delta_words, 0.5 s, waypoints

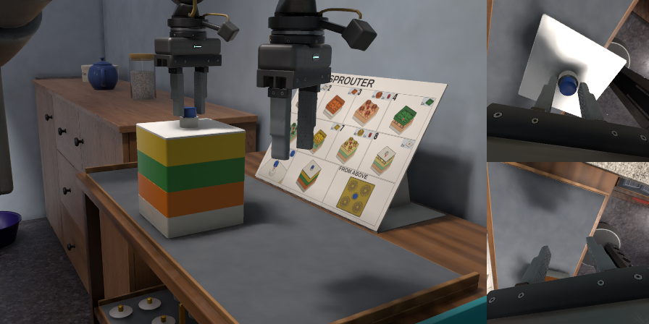R 64 126 594, 0 100 0, -52 0 -86, 59. L -94 120 860, 0 100 0, -72 0 -69, 36. Camera 341, 0 24 97, 100 -1 0

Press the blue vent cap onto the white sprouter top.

R right 0 L left 9 up 24 away 18
